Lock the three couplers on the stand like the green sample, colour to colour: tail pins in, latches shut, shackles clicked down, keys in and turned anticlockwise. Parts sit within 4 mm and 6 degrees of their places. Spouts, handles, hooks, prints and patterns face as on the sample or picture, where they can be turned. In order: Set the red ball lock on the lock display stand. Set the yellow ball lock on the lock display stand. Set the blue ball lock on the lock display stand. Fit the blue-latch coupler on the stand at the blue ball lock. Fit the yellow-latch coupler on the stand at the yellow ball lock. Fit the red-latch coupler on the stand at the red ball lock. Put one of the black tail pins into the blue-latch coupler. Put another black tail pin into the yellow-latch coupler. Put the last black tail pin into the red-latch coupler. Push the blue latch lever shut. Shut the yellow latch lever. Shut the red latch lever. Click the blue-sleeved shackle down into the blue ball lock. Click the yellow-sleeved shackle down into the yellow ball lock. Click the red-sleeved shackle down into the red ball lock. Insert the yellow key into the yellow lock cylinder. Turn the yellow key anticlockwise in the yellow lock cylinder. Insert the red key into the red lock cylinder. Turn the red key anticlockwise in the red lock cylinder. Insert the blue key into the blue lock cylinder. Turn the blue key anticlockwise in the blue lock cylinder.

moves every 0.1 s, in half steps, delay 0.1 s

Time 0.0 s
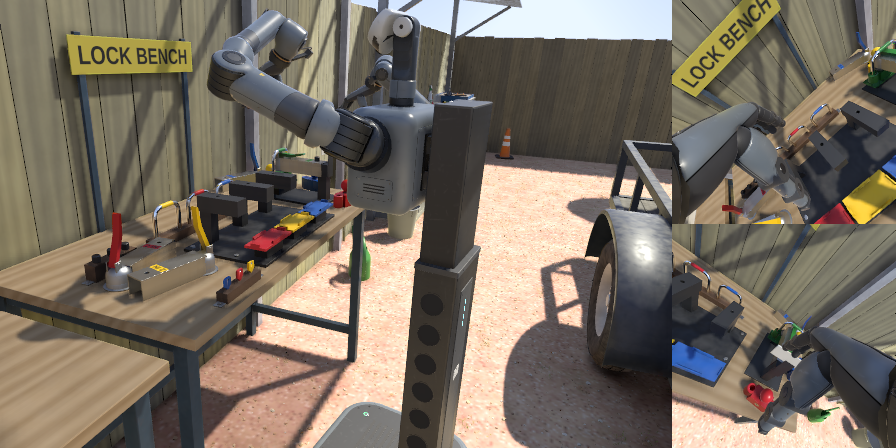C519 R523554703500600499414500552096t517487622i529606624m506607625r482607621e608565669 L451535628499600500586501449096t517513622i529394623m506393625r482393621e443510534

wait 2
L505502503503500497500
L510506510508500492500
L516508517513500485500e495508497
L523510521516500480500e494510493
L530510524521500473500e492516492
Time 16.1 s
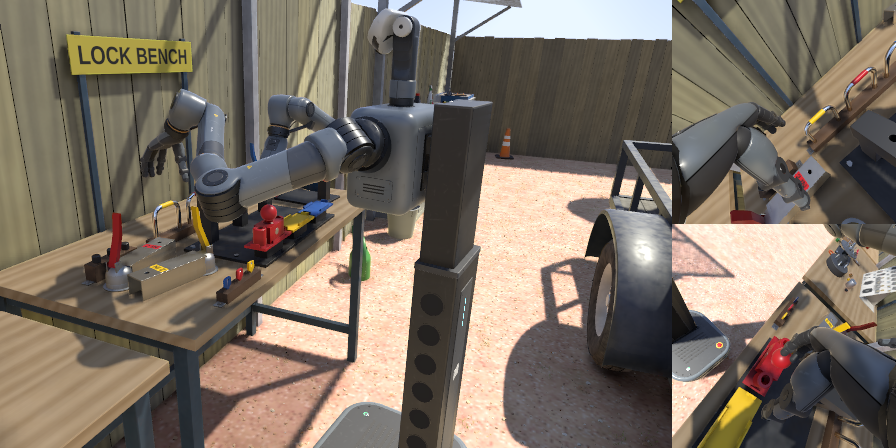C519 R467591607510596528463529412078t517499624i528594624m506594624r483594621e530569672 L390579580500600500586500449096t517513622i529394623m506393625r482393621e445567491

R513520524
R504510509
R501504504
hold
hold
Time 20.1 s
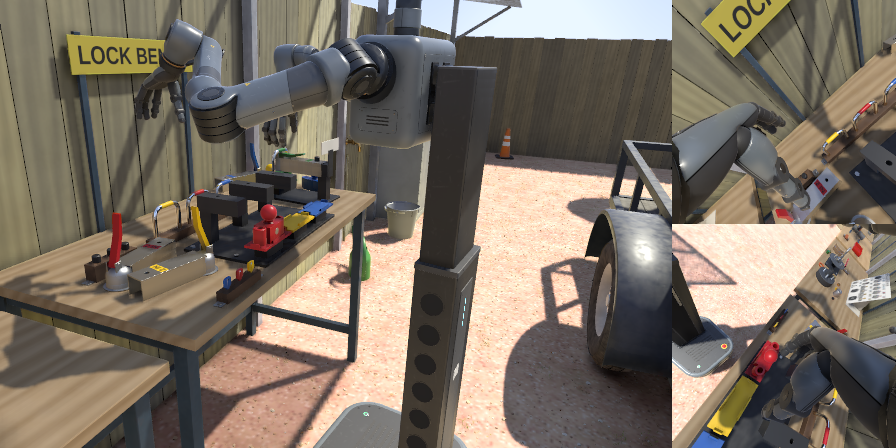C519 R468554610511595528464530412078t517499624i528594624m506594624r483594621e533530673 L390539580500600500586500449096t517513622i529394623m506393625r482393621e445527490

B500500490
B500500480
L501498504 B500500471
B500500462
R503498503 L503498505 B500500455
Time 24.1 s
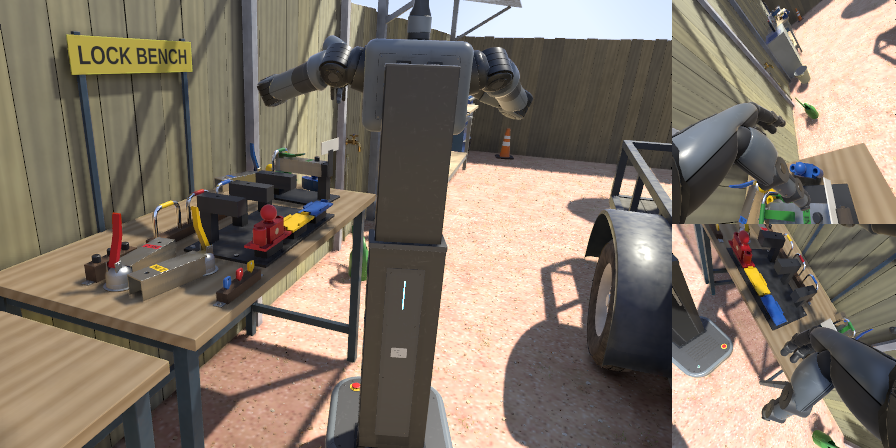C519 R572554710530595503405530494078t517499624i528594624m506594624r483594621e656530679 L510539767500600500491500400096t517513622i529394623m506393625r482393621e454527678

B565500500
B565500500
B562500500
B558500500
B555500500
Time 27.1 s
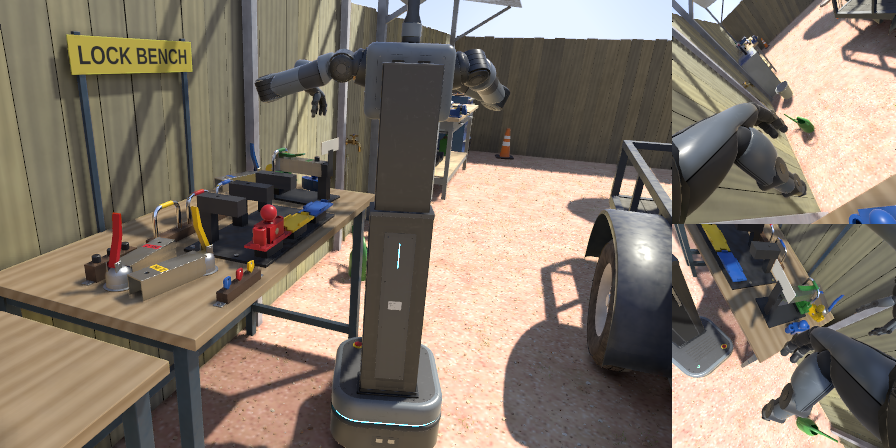C519 R577554770530595503405530494078t517499624i528594624m506594624r483594621e661530739 L481564814500600500453500412076t517499624i528408625m506406625r483406621e443528707

L419558469500540502500t500479500i499511501m500506500
L419558467500540500500t500505499i500497500m500499500
L418560465500540500500m500497500
L421564467500540502500
L419568467500538502500
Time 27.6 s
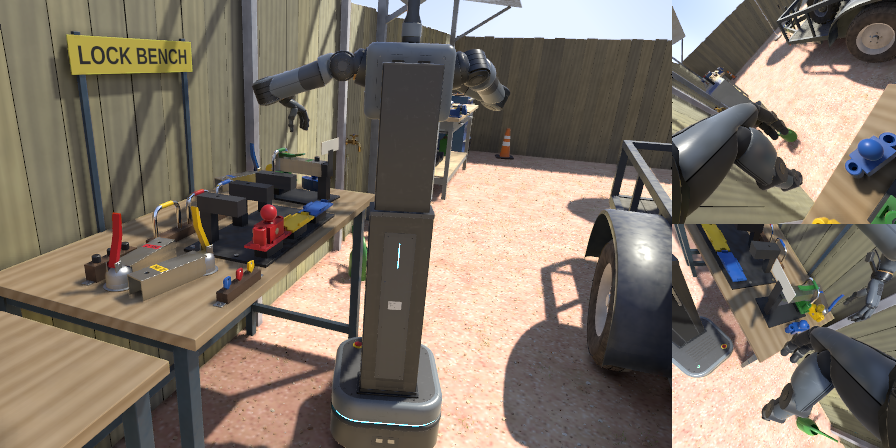C519 R577554770530595503405530494078t517499624i528594624m506594624r483594621e661530739 L457582804500600501421501438075t517498624i528407625m506406625r483406621e444531703

L421570468500534502500
L428568471500528502500
L439564477500522502500
L453558482498516502500
L466550487498510502500
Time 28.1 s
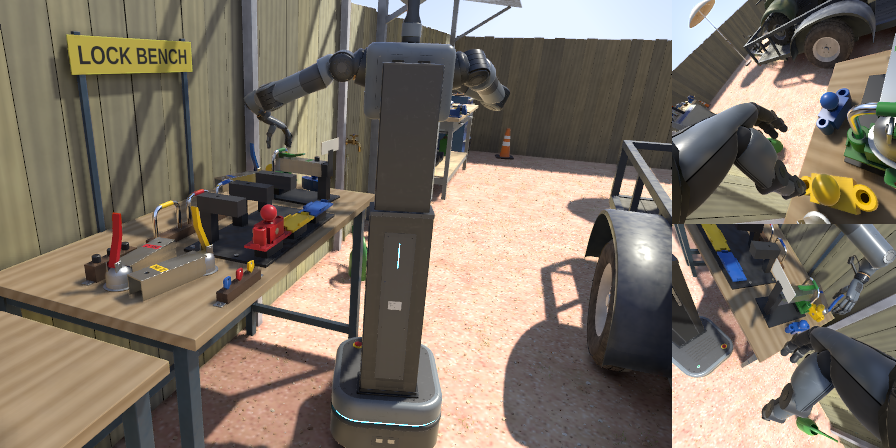C519 R576554770530595503405530494078t517499624i528594624m506594624r483594621e661530739 L439600797500600500409501459077t517500623i528407625m506406625r483406621e447536710

L479540490
L491528496500502502500
L496514499
hold
L502500500
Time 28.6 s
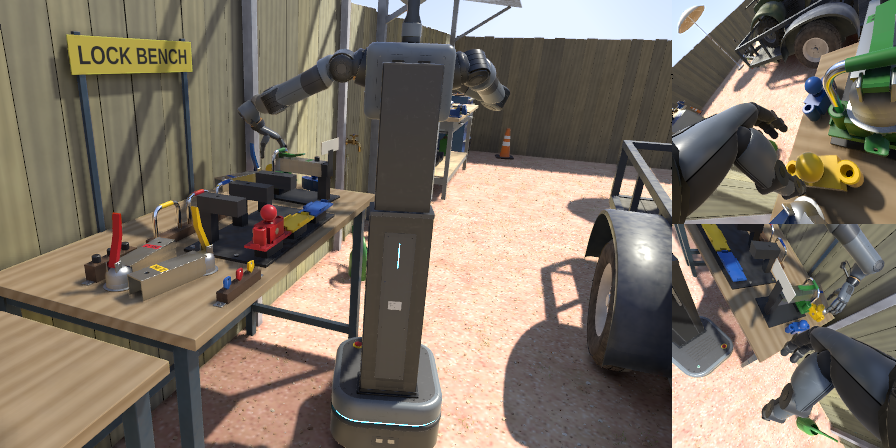C519 R577554770530595503405530494078t517499624i528594624m506594624r483594621e661530739 L436606796500600500408500462077t517500623i528407625m506406625r483406621e449538713

hold
hold
hold
L494516491500498500500t500493500i500504500m500505500r500505500
L488532484
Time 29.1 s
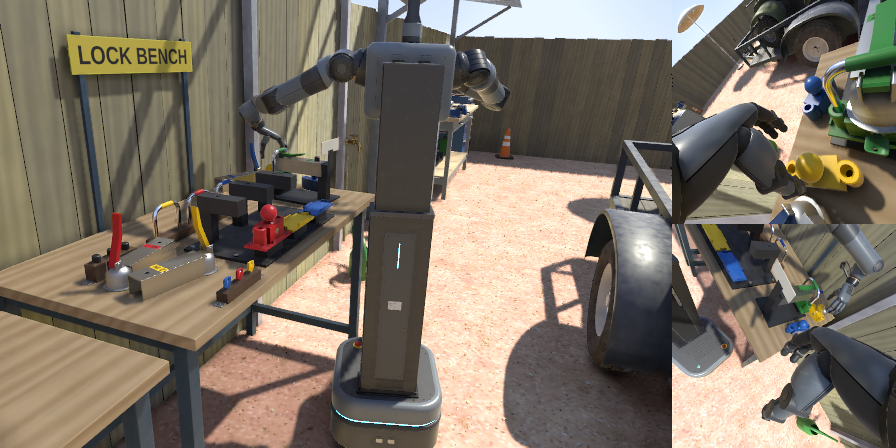C519 R577554770530595503405530494078t517499624i528594624m506594624r483594621e661530739 L435608795499600500408499461076t517499623i528407625m506407625r483406621e449538712

L490546484m500505500r500505500
L494550491t500494500i500504500m500505500r500505500
L497548497t500495500m500505500r500505500
L500538500t500495500i500504500m500505500r500505500
L500528500t500495500i500504500m500505500r500505500
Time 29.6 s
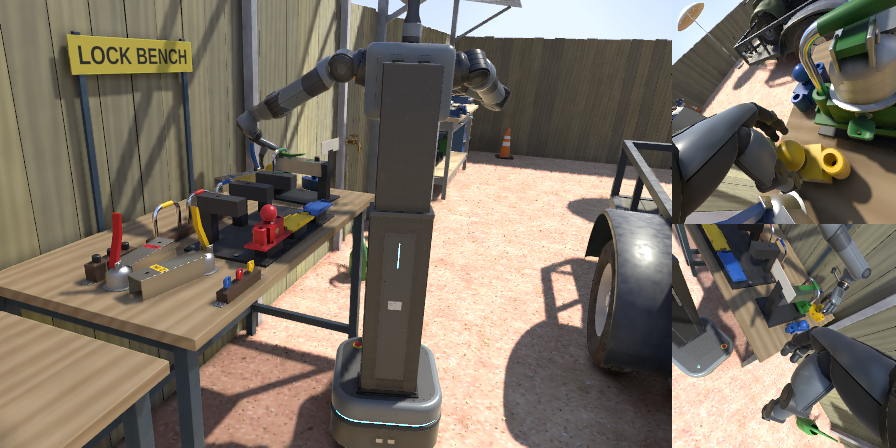C519 R576554770530595503405530494078t517499624i528594624m506594624r483594621e661530739 L434620793500600500408500461059t517490623i527413625m506415625r484415621e453542716

L500518500t500496500i500504500m500505500r500505500
L500508500t500496500i500504500m500505500r500505500
Lt500496500i500504500m500505500r500505500
Li500504500m500505500r500505500
Lt500497500i500505500m500505500r500505500
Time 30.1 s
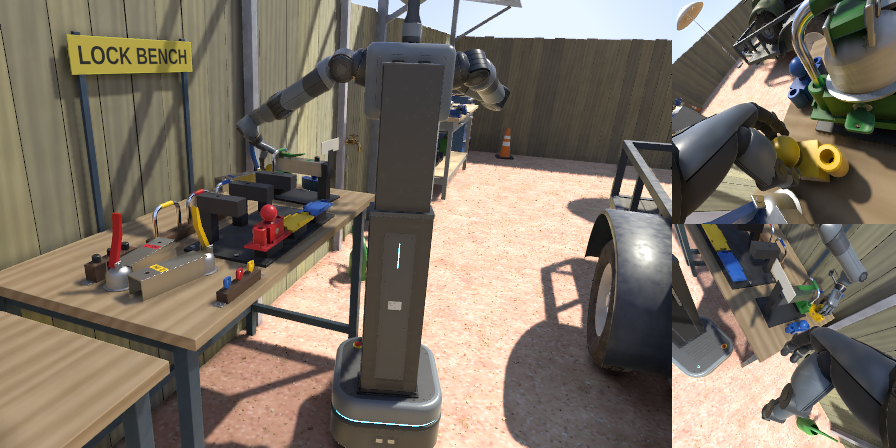C519 R576554770530595503405530494078t517499624i528594624m506594624r483594621e661530739 L434622793499600500408500461047t517484623i527419625m506422625r485422621e454543717

Lt500497500i500505500m500505500r500505500
Lt500501500i500505500m500501500r500505500
Li499506500r500505500
Li499506500r500505500
Lt500488499i499507499m500505499r500503500
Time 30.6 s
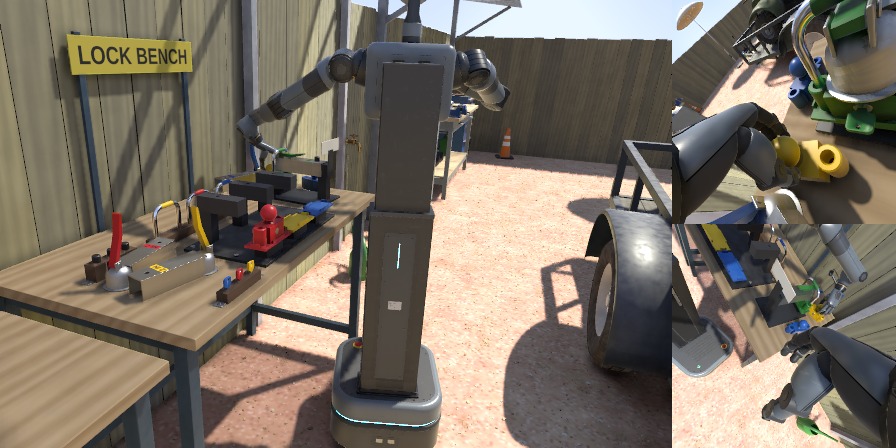C519 R577554770530595503405530494078t517499624i528594624m506594624r483594621e661530739 L434622793499600500408500461044t517485623i526425625m506424625r485430621e454543717

Lt501475495i499513497m500508498
Lt503465491i499519495m500511497
Lt503470492i499517495m500510497
L500496500t502475494i499516496r500502500
L500480502t502477495
L502458508
